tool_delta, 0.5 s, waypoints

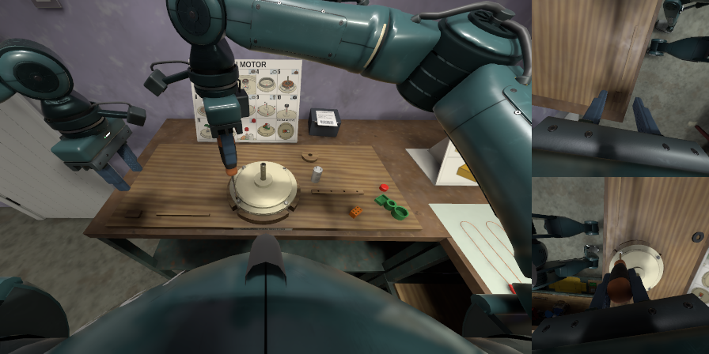R -75 233 276, -1 100 -2, -31 1 95, 29. L -301 288 262, 1 100 1, 0 1 -100, 46. Base. Head 0 48. Camera 462, 0 74 67, 100 0 0

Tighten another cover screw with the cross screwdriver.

R500500500500499365473 L500500500 B500500500 E500499
